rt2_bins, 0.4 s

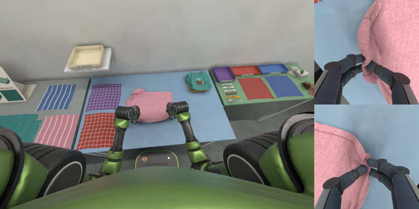R 427 -123 809, -9 -1 -100, -89 -44 8, 0, tips 0 -7 142, 12 9 144, -12 10 145. L 397 137 836, -8 1 -100, 89 -45 -8, 0, tips 0 7 142, 12 -9 145, -12 -9 145. Base. Camera 97 -3 1619, 48 -2 -88, -4 -100 0

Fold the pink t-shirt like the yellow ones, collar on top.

0 138 126 132 129 143 126 255 128 128 128 128 128 128 128 128 128 150 130 136 129 144 131 255 128 128 128 128 128 128 128 128 128 128 128 128
